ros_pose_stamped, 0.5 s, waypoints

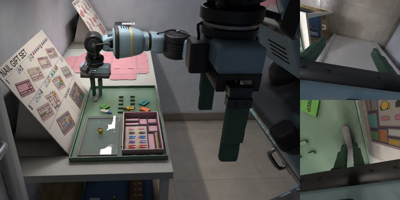R 647 -466 23, 0 0 -100, 100 -8 0, 14. L 387 261 332, 0 0 -100, 0 100 0, 110. Base. Camera 494 582 536, -5 -88 -46, -100 5 2
right_pose: {position: {x: 0.6467, y: -0.4663, z: 0.0225}, orientation: {x: 0.735, y: 0.678, z: 0.000, w: 0.003}}
right_gripper: {position: 0.0142}
left_pose: {position: {x: 0.3870, y: 0.2610, z: 0.3324}, orientation: {x: 0.000, y: 1.000, z: 0.000, w: 0.000}}
left_gripper: {position: 0.1100}
base: {forward: 0.0000, left: 0.0000, turn_left: 0.000}

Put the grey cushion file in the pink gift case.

right_pose: {position: {x: 0.6429, y: -0.4587, z: 0.0320}, orientation: {x: 0.737, y: 0.676, z: 0.000, w: 0.003}}
right_gripper: {position: 0.0098}
base: {forward: 0.0001, left: 0.0000, turn_left: 0.000}
